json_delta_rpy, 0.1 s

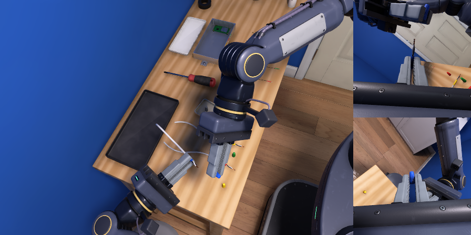R 450 144 260, -6 73 -68, 52 61 60, 10. L 521 136 219, -43 -89 15, -56 13 -82, 5. Camera 391 322 811, 29 -41 -86, -90 -42 -11

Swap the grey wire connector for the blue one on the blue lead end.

{"right": {"position": {"x": 7.8, "y": 3.6, "z": -1.6}, "rotation": {"roll": 1.0, "pitch": 2.8, "yaw": -2.4}, "grip": 0.00}, "left": {"position": {"x": 0.2, "y": 1.1, "z": -0.3}, "rotation": {"roll": -0.7, "pitch": -0.4, "yaw": -0.4}, "grip": 0.00}}
